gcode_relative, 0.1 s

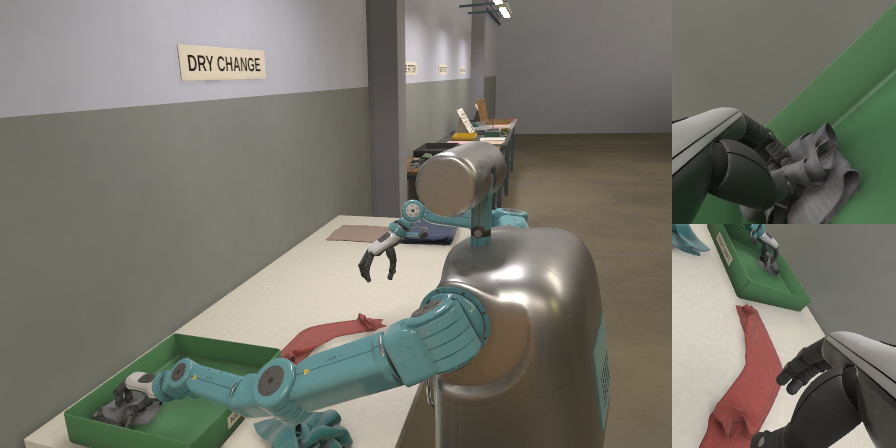R 497 -371 965, 5 5 -100, 70 71 7, 54, tips 15 12 125, 21 81 126, 4 81 126. L 802 306 829, 47 8 -88, -86 -15 -48, 4, tips 12 -47 122, 22 -63 124, 5 -68 125. Base. Camera -170 957 1539, 50 -82 -26, -86 -51 -5

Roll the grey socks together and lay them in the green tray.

T1 G91 G1 X0.0 Y0.0 Z0.0 A0.0 B0.0 C0.0 S54.0
T2 G91 G1 X1.1 Y-0.1 Z0.1 A0.0 B0.0 C0.0 S0.0
